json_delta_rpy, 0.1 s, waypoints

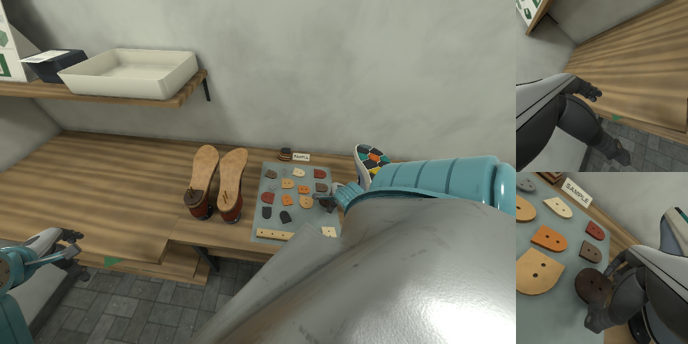R 180 -511 22, 0 0 -100, 37 -93 0, 32, tips 15 15 110, 16 79 111, 6 43 65. L 482 183 187, 0 0 -100, -100 0 0, 96, tips 15 12 123, 21 -106 124, 4 -106 125. Base. Head -42 49. Camera 109 -52 628, 48 -44 -76, -67 -74 0

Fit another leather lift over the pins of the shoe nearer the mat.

{"right": {"position": {"x": 0.3, "y": 0.4, "z": 1.0}, "grip": 0.18, "thumb": {"thumb_x": 1.1, "thumb_y": 22.0, "thumb_z": -6.1}, "index": {"index_x": 3.0, "index_y": -21.0, "index_z": -8.0}, "middle": {"middle_x": 0.0, "middle_y": 1.0, "middle_z": -1.5}}, "left": {"position": {"x": -0.4, "y": 0.0, "z": -1.0}}, "base": {"forward": 0.1, "left": 0.1, "turn_left": 0.0}, "head": {"pan": 0.2, "tilt": 0.0}}
